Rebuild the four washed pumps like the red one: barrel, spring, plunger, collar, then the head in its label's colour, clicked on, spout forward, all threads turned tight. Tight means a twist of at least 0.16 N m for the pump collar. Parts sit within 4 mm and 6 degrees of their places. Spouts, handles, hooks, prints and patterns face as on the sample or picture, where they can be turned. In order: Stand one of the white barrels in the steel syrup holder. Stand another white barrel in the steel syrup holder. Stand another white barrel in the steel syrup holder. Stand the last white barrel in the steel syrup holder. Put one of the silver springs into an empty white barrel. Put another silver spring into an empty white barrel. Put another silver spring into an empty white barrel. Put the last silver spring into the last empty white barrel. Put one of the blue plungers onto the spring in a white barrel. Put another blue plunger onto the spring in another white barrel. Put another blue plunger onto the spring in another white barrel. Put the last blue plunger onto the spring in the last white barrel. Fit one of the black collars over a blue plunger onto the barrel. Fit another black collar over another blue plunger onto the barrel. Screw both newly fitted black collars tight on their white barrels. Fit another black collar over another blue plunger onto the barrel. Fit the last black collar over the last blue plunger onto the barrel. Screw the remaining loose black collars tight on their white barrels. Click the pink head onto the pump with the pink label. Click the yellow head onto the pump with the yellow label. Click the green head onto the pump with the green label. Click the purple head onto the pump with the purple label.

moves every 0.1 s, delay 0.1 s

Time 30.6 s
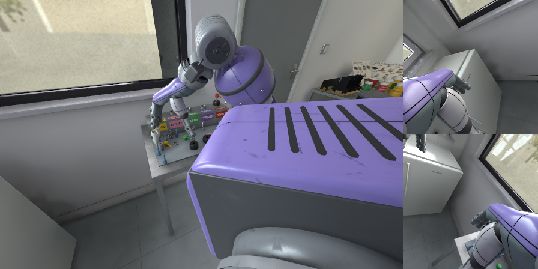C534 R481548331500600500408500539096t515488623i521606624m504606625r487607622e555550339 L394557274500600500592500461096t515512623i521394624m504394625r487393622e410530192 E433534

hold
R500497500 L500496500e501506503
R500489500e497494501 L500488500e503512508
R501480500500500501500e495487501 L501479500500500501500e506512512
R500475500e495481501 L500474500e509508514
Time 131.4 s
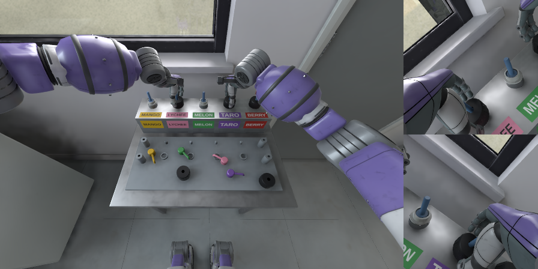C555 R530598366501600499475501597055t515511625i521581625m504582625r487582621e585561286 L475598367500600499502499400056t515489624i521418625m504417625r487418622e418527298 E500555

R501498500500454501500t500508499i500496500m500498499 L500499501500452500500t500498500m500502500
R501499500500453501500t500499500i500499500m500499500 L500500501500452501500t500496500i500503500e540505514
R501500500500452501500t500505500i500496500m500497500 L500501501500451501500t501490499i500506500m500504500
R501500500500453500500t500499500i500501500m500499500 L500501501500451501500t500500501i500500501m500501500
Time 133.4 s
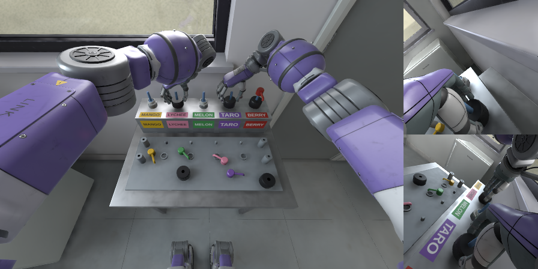C555 R531598366501600500400501508045t514516625i522577625m504576625r487575621e573551297 L475598367500600500598500479045t515484625i521423626m504424626r487425622e453534305 E500555

R500501499500548500500t502512498i499493499m500498499 L501500499500547500500t501485498i500508499m500503499
R500500500500551500500t502520496i499489498m500496498e535512476 L501500499500550500500t501478496i500511498m501504498e450487494
R499500500501552501500t502520496i500488498m500494498 L501500499500552499500t501480496m501505499
R498500501501551501500i500486498m500492499r500499500 L500500499500551499500t501479496i499512498m501507499r500501500
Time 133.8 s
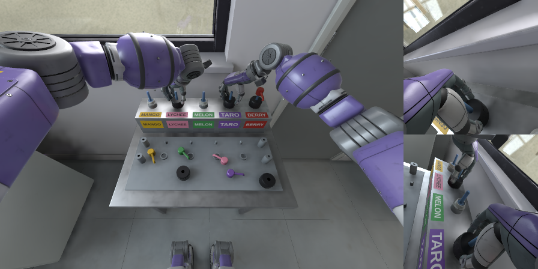C555 R531598366501600499428501570043t515519624i521577625m504577625r487571621e586557288 L475598367500600500562500421042t516481624i522424625m504423625r487428622e433529303 E500555

R499500501501552501500 L500500499500552499500t500480496e457492486
R499500501500552500500 L500500499500551500500
R499500501500553500500 L500500499500552500500
R500500502500551500500 L500501499499550500500e477495488
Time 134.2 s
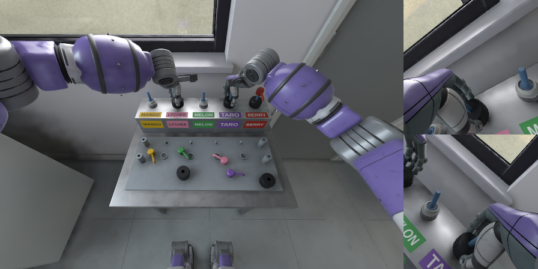C555 R530598366500600500493500600042t514519624i522576625m504576625r487571621e583561287 L476598366499600500493500400042t515481624i521424625m504423626r487429622e417527297 E500555

R500500502500545500500 L499501499499545499500e487491493
R500500501500539500500 L499500500500538499500
R500500501500534499500 L499500500500533499500
R501500501500534499500 L500500501500533499500
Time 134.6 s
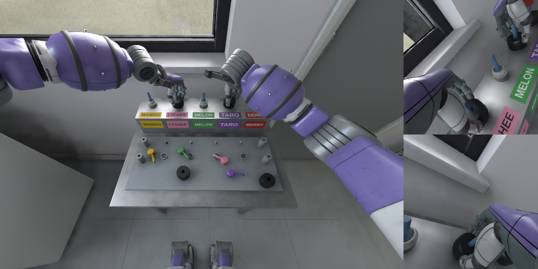C555 R530599367500600500549500587042t514518624i522575625m504575625r487571621e571563291 L475598366499600500440499420042t515481624i521424625m504423626r487429622e413526295 E500555

R501500501500533499500 L500500501500533499500e502527500
R501500501500534500500t503521496i499488498 L500500500501534500500e507535501
R501500501500539500500 L499501500500540500500
R501500501500545500500 L498501501500546501500t495481496m501507498
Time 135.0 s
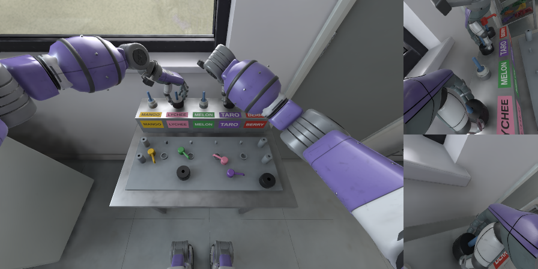C555 R531599367500600500585500553042t515518624i521575625m503575625r487571621e557562296 L475598366500600500410500457040t521480624i520425625m504424626r487429622e416537296 E500555

R501500501499544499500 L499501501500546500500t491482496
R501500501499538499500e460473512 L499501500500540500500t487483496i501513498
R501500500500527499500 L499502500500529500500t484483495
R501500500500517500500e485480506 L499503501501519501500t485490497i501507499m501505499
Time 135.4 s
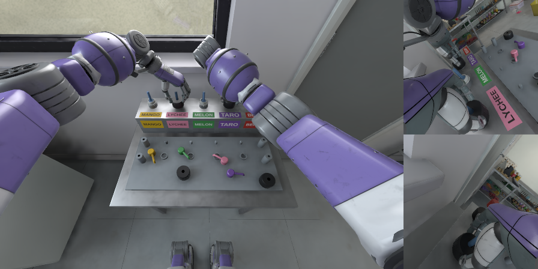C555 R531598367500600500600500500042t515518624i522576626m504575625r487571621e541553300 L475597366502600499401502512035t525477624i521427625m504426625r487429622e434540303 E500555

R501500500500509500500 L500504502501510502500t487496499i501503500m501503500
L500504501t491497500i500502500m501502500
hold
L500504500500501501500t494494499m500501499
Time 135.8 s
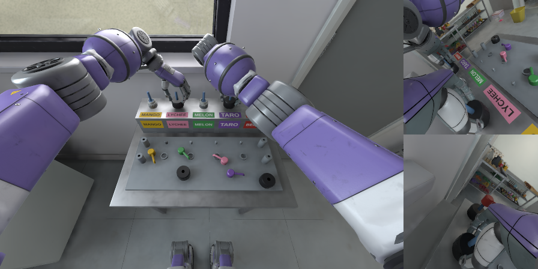C555 R531599367500600500600500494042t515518624i522575626m504575625r487571621e539550301 L475597366501600500402501517040t518481625i521426626m505426625r487429622e440539304 E500555

hold
Lm500501500
R501500501500499500500t502517497i499490498m501495499 Lt494494499
R501500501500492500500t501507499i499496499m500498499
R501500501500482500500t500499500i500501500m500501500
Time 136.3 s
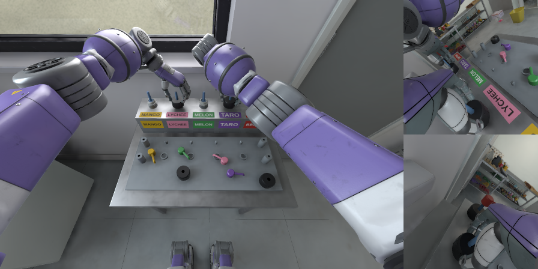C555 R531599367500600500600500495043t515518624i522576626m504575626r487571621e540551301 L475597366501600500402501518040t518481624i521426626m504425625r487429622e440539304 E500555

R501500501500470500500r500501500
R500500501500460500500t499499500i501502500m500502500r500503500
R499501500499452500500t499499500i500502500m500502500r500504500e553516490
R499501499499449500500t499497500i500504500m500504500r500504500
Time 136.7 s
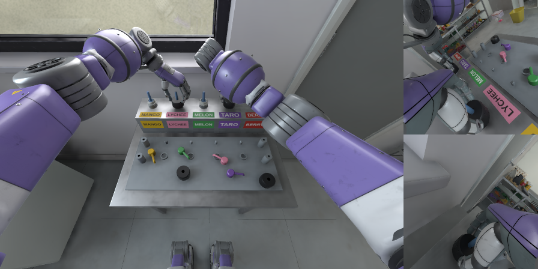C555 R531598367500600501592499540047t516515625i522578626m504577625r487573621e557559298 L475597366501600500402501518040t518481624i521426626m504425625r487429622e440539304 E500555

R500501499499447500500t499497500m500503500r500503500
R500501499499447501500i500501500r500503500e550500484
R500501500500453501500t500500499r500504500
R500500500500460501500t500501500r500504500
